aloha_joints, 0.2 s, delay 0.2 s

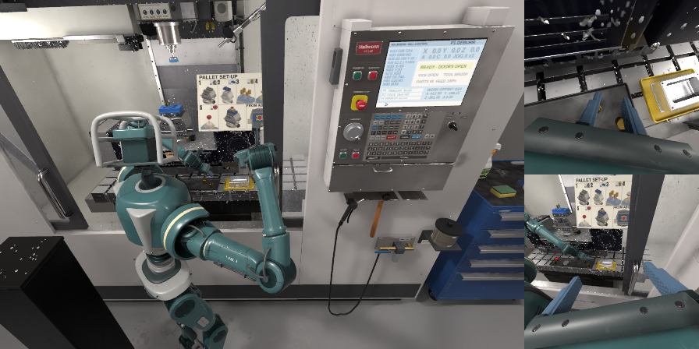R joints 104 77 -43 118 -53 72 -6, 333 -210 1453, 52 76 -39, 85 -50 17, 110. L joints -34 124 13 132 -129 54 104, 434 344 1055, 54 22 -81, 37 -93 0, 36. Torso joints 491. Base. Camera -171 -826 1886, 55 63 -55, 74 -67 -3
[-0.596, 2.157, 0.235, 2.309, -2.252, 0.940, 1.807, 0.33, 1.823, 1.345, -0.744, 2.056, -0.930, 1.259, -0.098, 1.00, 0.491, 0.000, 0.000, 0.000]

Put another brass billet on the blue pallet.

[-0.280, 2.037, -0.113, 2.346, -2.295, 0.726, 1.460, 0.33, 1.822, 1.345, -0.745, 2.056, -0.931, 1.259, -0.098, 1.00, 0.491, 0.000, 0.000, 0.000]
